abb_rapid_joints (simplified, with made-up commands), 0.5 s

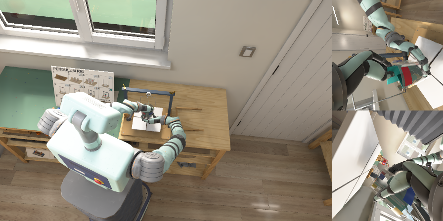R joints 50 20 -79 36 -33 78 -43, 475 -2 126, 49 82 -30, -84 54 9, 68, tips 13 -2 106, 20 79 106, 5 80 105. L joints 35 21 -52 103 31 -72 10, 469 -4 214, 56 19 -81, -36 93 -3, 0, tips 13 -33 104, 20 -46 105, 5 -46 105. Torso joints 411. Base. Camera -264 -364 1486, 51 16 -84, 41 -91 7
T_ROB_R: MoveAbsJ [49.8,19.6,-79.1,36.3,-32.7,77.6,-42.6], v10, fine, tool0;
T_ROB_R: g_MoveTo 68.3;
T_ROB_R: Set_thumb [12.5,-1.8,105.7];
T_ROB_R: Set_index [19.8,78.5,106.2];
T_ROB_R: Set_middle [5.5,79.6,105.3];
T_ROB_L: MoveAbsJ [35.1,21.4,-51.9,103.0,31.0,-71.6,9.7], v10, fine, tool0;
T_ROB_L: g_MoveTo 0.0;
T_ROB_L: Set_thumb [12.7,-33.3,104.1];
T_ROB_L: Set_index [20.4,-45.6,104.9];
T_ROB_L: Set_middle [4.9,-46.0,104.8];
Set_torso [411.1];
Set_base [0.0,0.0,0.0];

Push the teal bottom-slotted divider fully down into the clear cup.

T_ROB_R: MoveAbsJ [49.9,19.5,-79.1,36.0,-32.7,77.8,-42.7], v10, fine, tool0;
T_ROB_R: g_MoveTo 51.3;
T_ROB_R: Set_thumb [12.5,9.2,106.7];
T_ROB_R: Set_index [20.0,72.9,105.9];
T_ROB_R: Set_middle [5.5,72.7,105.3];
T_ROB_L: Set_thumb [13.0,-35.7,104.0];
T_ROB_L: Set_index [20.2,-44.8,104.6];
T_ROB_L: Set_middle [4.8,-44.9,104.3];
Set_base [0.0,-0.1,0.0];
